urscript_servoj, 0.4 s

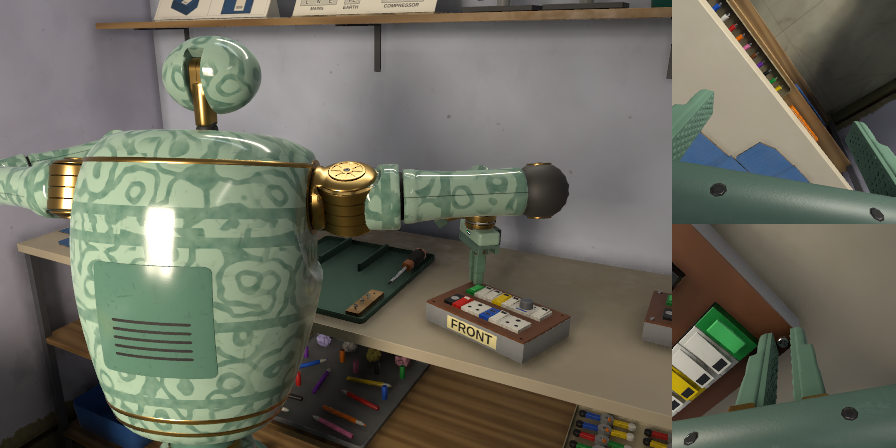R joints 121 82 -120 104 117 -92 118, 446 -471 61, 0 0 -100, 93 36 0, 12. L joints 84 74 -67 120 128 -119 107, 438 351 126, -1 0 -100, -37 93 0, 110. Torso joints 212. Base. Camera -817 -398 595, 93 18 -31, 18 -98 -2
servoj([2.1096, 1.4379, -2.0885, 1.8206, 2.0341, -1.6036, 2.0558]) # right
rq_move(226) # right
servoj([1.4723, 1.2915, -1.1633, 2.1024, 2.2391, -2.0779, 1.8747]) # left
rq_move(0) # left
set_torso([0.212])
set_base([0.000, 0.000, 0.0000])

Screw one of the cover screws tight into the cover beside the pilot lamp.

servoj([2.1247, 1.4414, -2.1038, 1.8226, 2.0343, -1.5970, 1.1455]) # right
set_base([0.000, 0.000, -0.0005])
